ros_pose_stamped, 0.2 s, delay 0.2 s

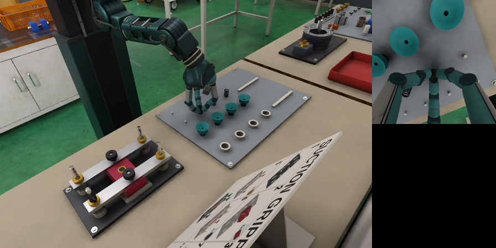R 391 44 885, 0 0 -100, -92 -39 0, 11, tips 0 -14 152, 11 7 152, -13 7 152. Base. Camera 791 -424 1350, -53 53 -66, 74 67 -6
pose: {position: {x: 0.3909, y: 0.0443, z: 0.8851}, orientation: {x: -0.832, y: 0.554, z: -0.001, w: 0.002}}
gripper: {position: 0.0113}
thumb: {thumb_x: 0.0000, thumb_y: -0.0142, thumb_z: 0.1520}
index: {index_x: 0.0115, index_y: 0.0066, index_z: 0.1521}
middle: {middle_x: -0.0125, middle_y: 0.0072, middle_z: 0.1520}
base: {forward: 0.0000, left: 0.0000, turn_left: 0.000}

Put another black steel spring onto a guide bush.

pose: {position: {x: 0.3912, y: 0.0430, z: 0.9050}, orientation: {x: -0.832, y: 0.554, z: -0.001, w: 0.002}}
gripper: {position: 0.0000}
thumb: {thumb_x: 0.0000, thumb_y: -0.0066, thumb_z: 0.1481}
index: {index_x: 0.0006, index_y: 0.0003, index_z: 0.1463}
middle: {middle_x: -0.0033, middle_y: 0.0017, middle_z: 0.1462}
base: {forward: -0.0001, left: 0.0000, turn_left: 0.000}
